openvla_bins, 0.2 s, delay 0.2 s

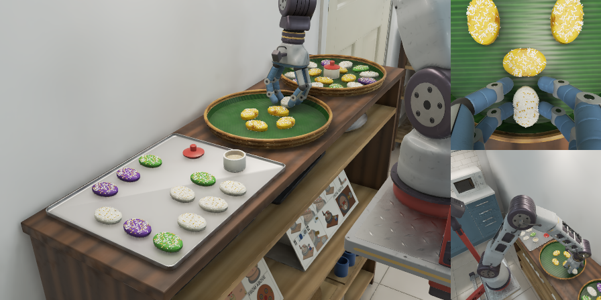R 162 -136 1359, -7 94 33, -83 -24 50, 30, tips 18 -23 147, 18 23 146, -18 23 146, -18 -23 147. Camera 544, -3 -89 -46

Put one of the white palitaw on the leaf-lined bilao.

128 128 128 128 128 128 61 128 128 128 128 128 128 128 129 128 128 128 128
